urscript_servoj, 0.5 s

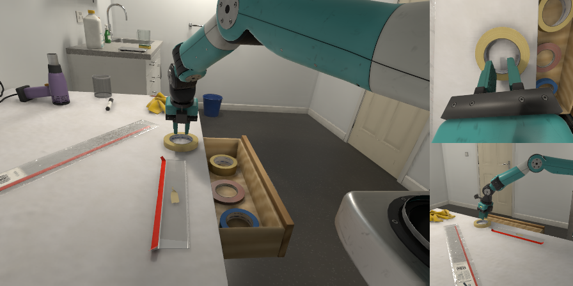R joints 65 72 54 9 37 -161, 480 -719 211, 0 -31 -95, -100 1 0, 24. Torso joints 726. Camera 485 17 526, -14 -89 -44, -99 12 9
servoj([1.1304, 1.2632, 0.9478, 0.1653, 0.6411, -2.8112])
rq_move(191)
set_torso([0.726])

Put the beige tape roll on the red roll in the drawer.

servoj([1.1351, 1.3190, 0.8766, 0.1654, 0.6525, -2.8179])
